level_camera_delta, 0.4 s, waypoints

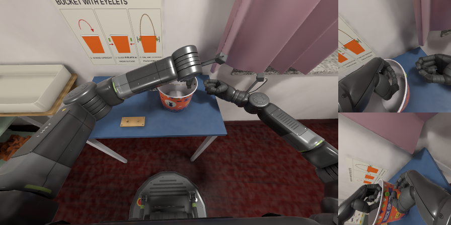R 156 378 391, -100 -8 2, -1 32 95, 0, tips 18 36 107, 19 58 107, 6 43 74, -10 40 66, -21 39 60. L 86 373 389, 20 98 6, 14 3 -99, 0, tips 17 -39 106, 19 -52 108, 7 -44 68, -10 -42 60, -21 -40 54. Base. Head -2 47. Camera 490, 0 84 54, 100 0 0

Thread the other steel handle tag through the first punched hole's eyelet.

R484497498500503500501t500500500i500500500m500500499r500500499l500500500 L506501501t500498499i500502499m500500500r500501499l500500500 B500500500 E500499
